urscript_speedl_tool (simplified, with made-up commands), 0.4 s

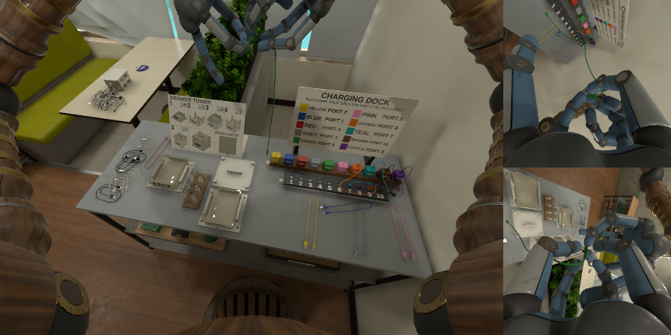R 16 187 511, -75 66 0, -48 -54 69, 39, tips 0 -28 179, 29 0 179, 0 30 179, -30 0 179. L -9 215 512, 73 69 0, 0 0 100, 8, tips 0 13 164, 116 0 177, 0 -15 164, -115 0 177. Base. Head 0 54. Camera 886, 0 81 58, 100 0 0

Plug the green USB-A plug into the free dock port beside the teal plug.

right: speedl(in_tool([-0.003, -0.001, 0.027, -0.03, 0.02, -0.01]), a=5)
right: rq_move(225)
right: set_thumb([0.000, 0.016, 0.000])
right: set_index([-0.018, 0.000, 0.001])
right: set_middle([0.000, -0.020, 0.001])
right: set_ring([0.014, 0.000, 0.000])
left: speedl(in_tool([0.001, 0.000, -0.001, 0.00, 0.00, 0.00]), a=5)
left: rq_move(255)
left: set_thumb([0.000, 0.000, 0.000])
left: set_index([0.000, 0.000, 0.000])
left: set_middle([0.000, 0.000, 0.000])
left: set_ring([0.000, 0.000, 0.000])
set_base([0.000, 0.000, 0.000])
set_head([0.00, 0.00])
